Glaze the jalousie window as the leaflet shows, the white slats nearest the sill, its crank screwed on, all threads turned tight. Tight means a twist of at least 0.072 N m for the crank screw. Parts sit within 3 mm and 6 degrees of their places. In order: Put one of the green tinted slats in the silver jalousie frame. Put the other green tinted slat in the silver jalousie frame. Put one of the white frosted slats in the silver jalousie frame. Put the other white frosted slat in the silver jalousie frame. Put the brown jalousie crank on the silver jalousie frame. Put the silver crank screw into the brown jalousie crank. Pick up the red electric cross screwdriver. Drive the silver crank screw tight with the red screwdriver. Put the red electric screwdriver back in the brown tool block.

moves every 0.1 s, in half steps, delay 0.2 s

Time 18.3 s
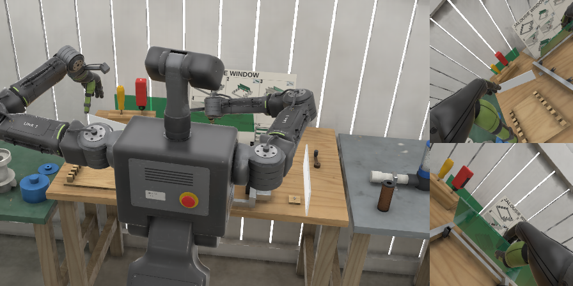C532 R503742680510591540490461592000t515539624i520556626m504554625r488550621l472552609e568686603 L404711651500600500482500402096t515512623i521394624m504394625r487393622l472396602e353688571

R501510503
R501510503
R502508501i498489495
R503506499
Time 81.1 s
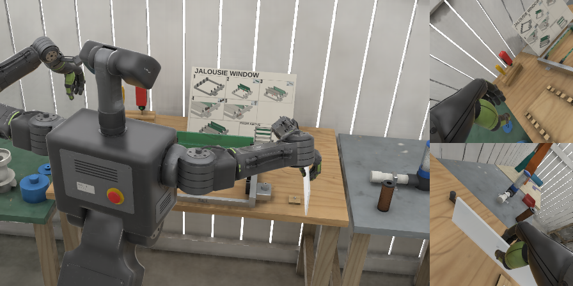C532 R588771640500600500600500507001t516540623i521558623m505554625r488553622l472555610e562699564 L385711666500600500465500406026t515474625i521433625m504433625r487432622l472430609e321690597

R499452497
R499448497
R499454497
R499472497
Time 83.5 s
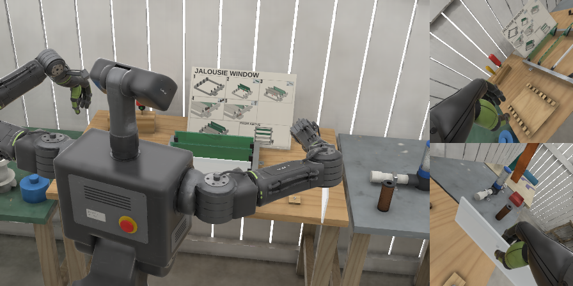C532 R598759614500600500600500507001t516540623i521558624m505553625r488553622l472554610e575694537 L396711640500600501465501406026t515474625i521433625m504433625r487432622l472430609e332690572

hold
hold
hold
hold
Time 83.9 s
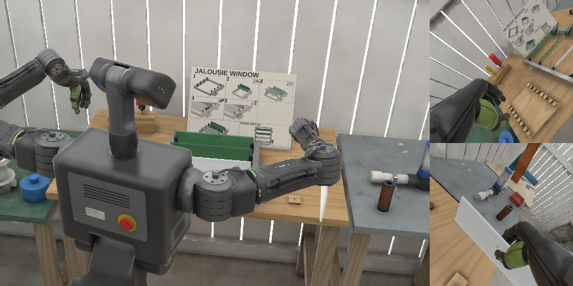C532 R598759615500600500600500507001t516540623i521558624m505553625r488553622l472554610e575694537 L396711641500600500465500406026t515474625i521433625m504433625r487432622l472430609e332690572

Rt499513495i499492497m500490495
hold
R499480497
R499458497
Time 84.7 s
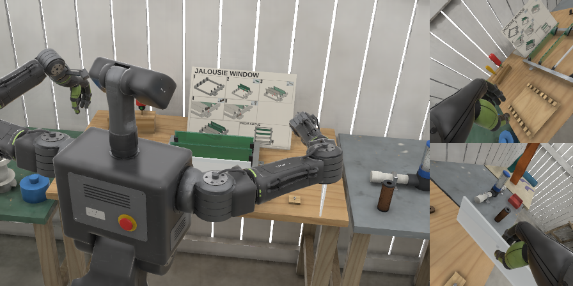C532 R597751615500600500600500509000t516539623i521557624m504552625r488553622l472554610e576691536 L396711641500600500465500406026t515474625i521433625m504433625r487432622l472430609e332690572

R416470496506466492500
R416478496505464491500t498514495r500499500
R416486496505464491500
R416490496505464491500
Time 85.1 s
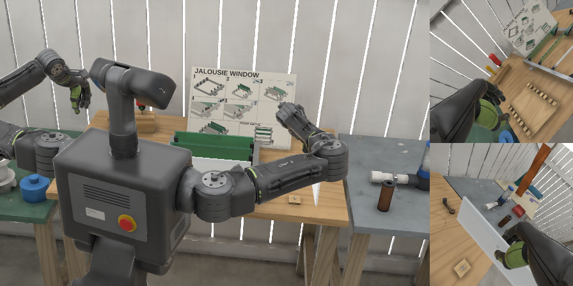C532 R584741615505600504596494527000t516539623i521557624m504552625r488553622l472554610e578686532 L396711641500600500465500406026t515474625i521433625m504433625r487432622l472430609e332690572

R414492495506464492500e502496496
R415492494506464492500e500494500
R417494495505464491500e497494505
R416496496505464491500e494498511
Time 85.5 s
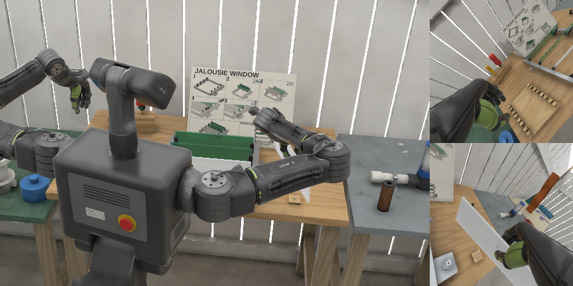C532 R566739615510599510584486552000t515539624i521557624m504552625r488552622l472554610e578685530 L396711641500600500465500406026t515474625i521433625m504433625r487432622l472430609e332690572

R414494495506464492500e493498512
R417494495506464492500e493496514
R417496495506464492500e491494518
R417496495505464491500
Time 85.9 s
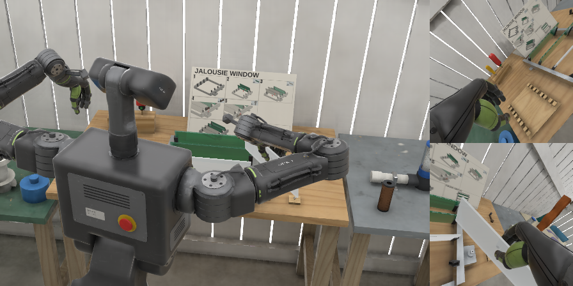C532 R548738615513598517566478572000t515539624i521557624m504552625r488552622l472554610e577685532 L396711641500600500465500406026t515474625i521433625m504433625r487432622l472430609e332690572

R416494496505464491500
R418494497506464492500
R419496495506464492500
R420498494506466492500e482496529
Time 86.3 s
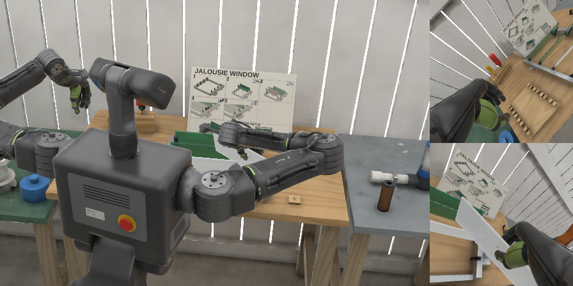C532 R530737614514596525543471586000t515539624i521557624m504552625r488552622l472554610e575684537 L396711641500600500465500406026t515474625i521433625m504433625r487432622l472430609e332690572

R423498496505468491500e481494531
R431498498504470493500e478496529
R443502497505474496500e482500522
R454500498505478496500
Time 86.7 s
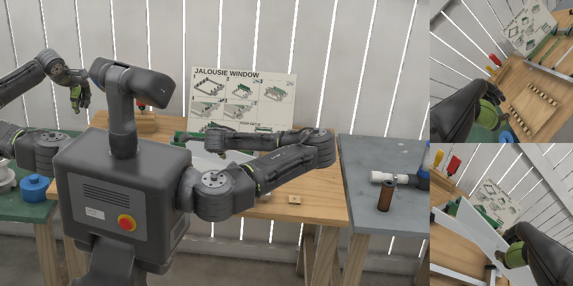C532 R512737614513594532517466592000t515539624i521557624m504552625r488552622l472554610e571684544 L396711641500600500465500406026t515474625i521433625m504433625r487432622l472430609e332690572

R460504499505482496500
R463510501503484495500
R476516503502488496500
R490520506
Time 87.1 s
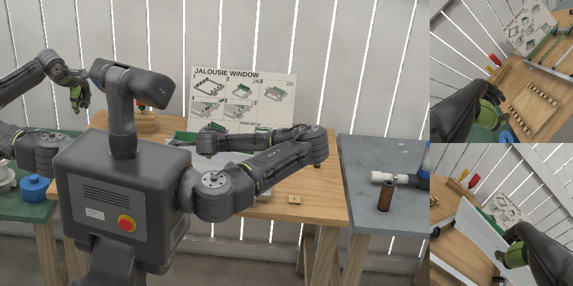C532 R501738615511592537500463593000t515539624i521557624m504552625r488552622l472554610e567685548 L396711641500600500465500406026t515474625i521433625m504433625r487432622l472430609e332690572

R500520504
R503514504
R502510501e499502502
R500510500e499504502
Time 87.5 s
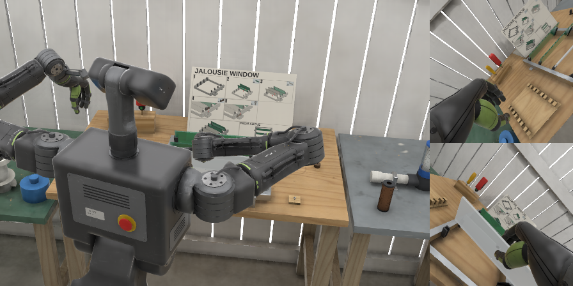C532 R497742616510592538494462592000t515539624i521557624m504552625r488552622l472554610e565688551 L396711641500600500465500406026t515474625i521433625m504433625r487432622l472430609e332690572

R501510503e502504501
R501510503t497515495m501490495l500499500e502506501
R502504501e496502503
hold
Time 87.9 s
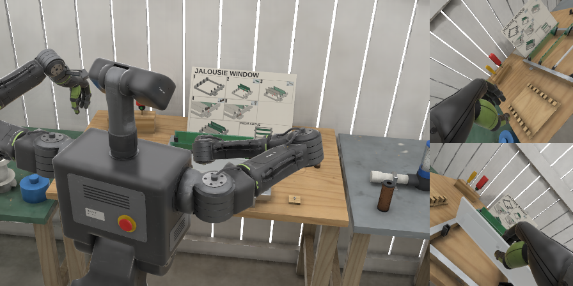C532 R498745617510592538494462592000t515539624i521557624m504552625r488552622l472554610e565690551 L395711641500600500465500406026t515474625i521433625m504433625r487432622l472430609e332690572

hold
hold
hold
hold
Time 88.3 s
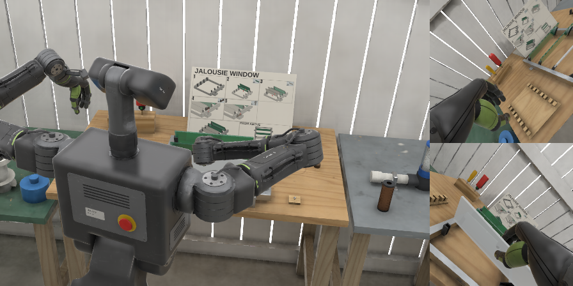C532 R498746618510592538494462592000t515539624i521557624m505552625r488552622l472553610e565690551 L395711641500600500465500406026t515474625i521433625m504433625r487432622l472430609e332690572

hold
R501498498
R501500498500498500500
R501502498498494499500
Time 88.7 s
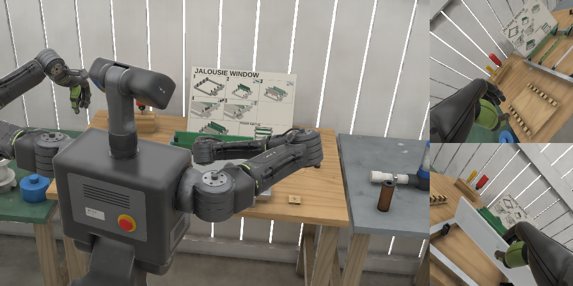C532 R498746618510592538494462592000t515539624i521557624m505552625r488552622l472553610e565690551 L396711641500600500465500406026t515474625i521433625m504433625r487432622l472430609e332690572

R501504498497494496500
R502504496499496497500
R501504498499494497500
R501504498499494497500
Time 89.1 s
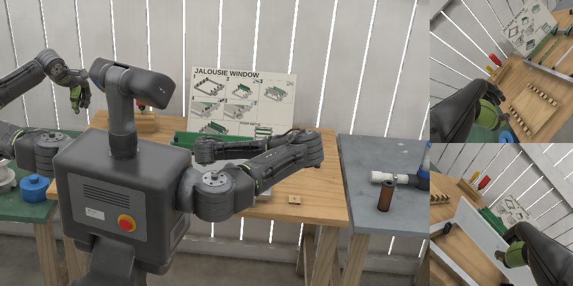C532 R498747618510592537491463593000t515539624i521557624m505552625r488552622l472553610e565690551 L396711641500600500465500406026t515474625i521433625m504433625r487432622l472430609e332690572

R501502498499496497500
R502504496498496499500
R501506498
R503508499
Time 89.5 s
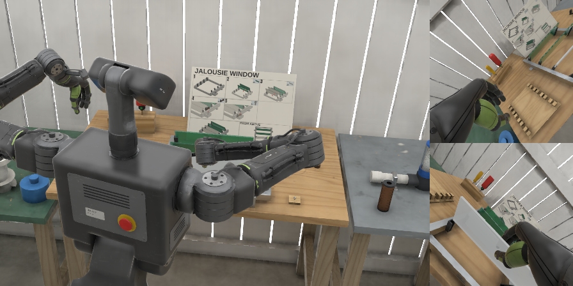C532 R498749618510592537487465593000t515539624i521556624m505552625r488552622l472553610e565690551 L396711641500600500465500406026t515474625i521433625m504433625r487432622l472430609e332690572

R500508500
R500508500
R501504503
R502502505
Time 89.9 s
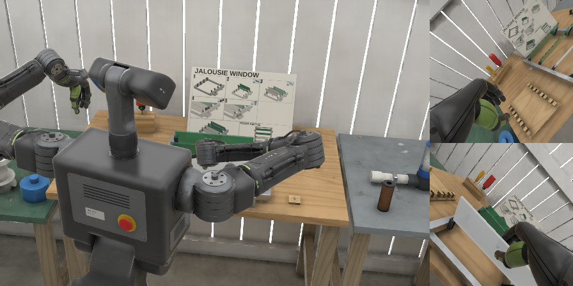C532 R498751619510593536486465593000t515539624i521556624m505552625r488552622l472553610e566691550 L396711641500600500465500406026t515474625i521433625m504433625r487432622l472430609e332690572

R502500505
R501500503
R498502499
R496504495
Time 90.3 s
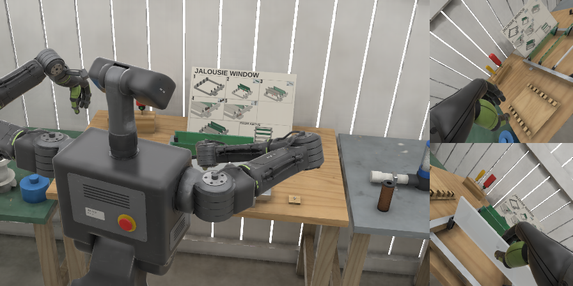C532 R498752620510593536486465593000t515539624i521556624m505552625r488552622l472553610e565692551 L396711641500600500465500406026t515474625i521433625m504433625r487432622l472430609e332690572

R494506494
R493506496501500503500e495504504
R496506498t498515494m500489494e499500502
R501502498501500503500
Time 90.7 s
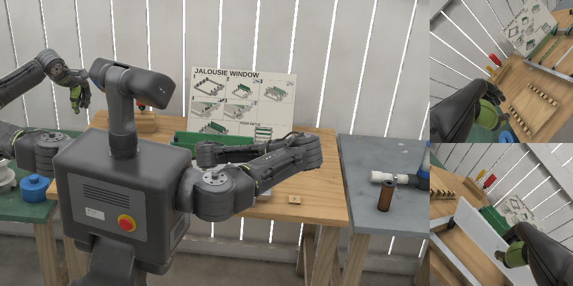C532 R498753620510593536486465593000t515539624i521556624m505552625r488552622l472553610e565693552 L396711641500600500465500406026t515474625i521432625m504433625r487432622l472430609e332690572

R503500499501498503500
R504500502501496503500
R504498502
R504498502500498500500
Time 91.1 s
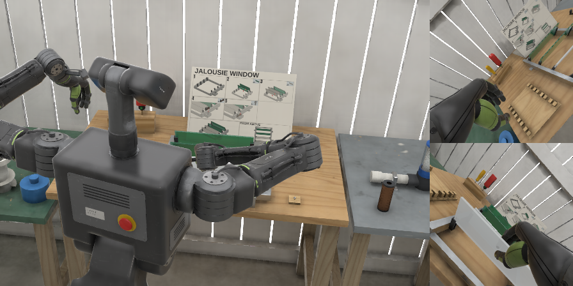C532 R497755620508593537486465593000t515539624i521556624m504552625r488552622l472553610e565694551 L396711641500600500465500406026t515474625i521433625m504433625r487432622l472430609e332690572

R504502502501498503500
R505506498
R504508497501500503500
R504508497
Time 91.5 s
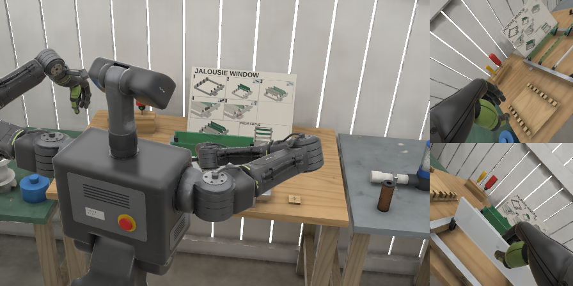C532 R498755621506593537485464592000t515539624i521556624m504552625r488552622l472553610e566694550 L395711641500600500465500406026t515474625i521433625m504433625r487432622l472430609e332690572

hold
R501500498
hold
hold
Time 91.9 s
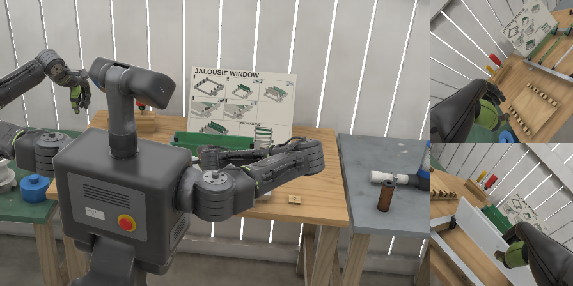C532 R498757621504593537485464592000t515539624i521556624m504552625r488552622l472553610e566696550 L396711641500600500465500406026t515474625i521432625m504433625r487432622l472430609e332690572

R502510501
R502522505
R502530508
R502532510e492516507
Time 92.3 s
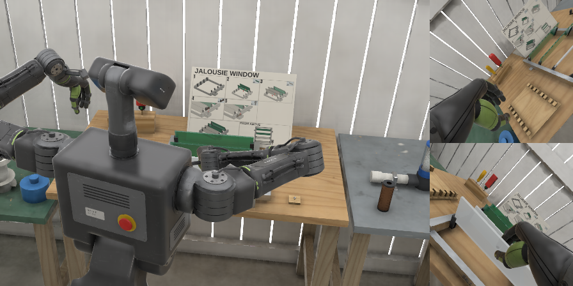C532 R498759622505593537485464592000t515539624i521556624m504552625r488552622l472553610e566697550 L395711641500600500465500406026t515474625i521433625m504433625r487432622l472430609e332690572

R502530510e492514507
R502526508e494518503
R502518505t499515494i500494498m501489493e497514501
R501514503t499511496i500495499m500491495e496508503
